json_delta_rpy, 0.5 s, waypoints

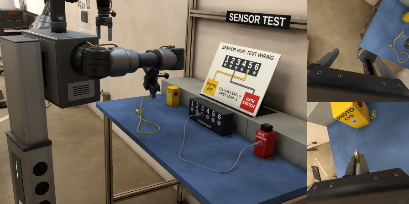R 619 60 940, 40 37 -84, -13 -88 -45, 12. L 513 387 1235, 0 0 -100, 0 -100 0, 110. Base. Camera -560 -1304 1478, 62 72 -31, 76 -65 2

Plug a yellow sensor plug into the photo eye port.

{"right": {"position": {"x": 30.6, "y": -4.9, "z": -13.0}, "rotation": {"roll": 1.1, "pitch": -0.3, "yaw": -4.0}, "grip": 0.00}, "left": {"position": {"x": 0.2, "y": -0.3, "z": 0.0}}, "base": {"forward": 0.1, "left": 0.0, "turn_left": 0.0}}
